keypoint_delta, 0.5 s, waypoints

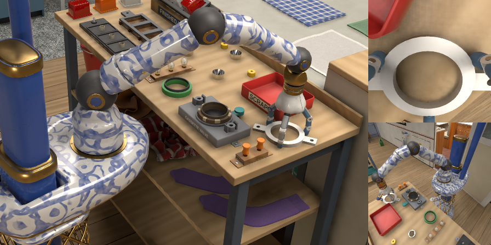R 364 1084 1516, 0 100 -1, 63 -1 -77, 116, tips 0 -68 148, 56 31 147, -57 32 147. Base. Camera 1099, 3 57 82, 100 -5 0

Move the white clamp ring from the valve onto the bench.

R494474499503502514517496489t500495500i508504500m494504500
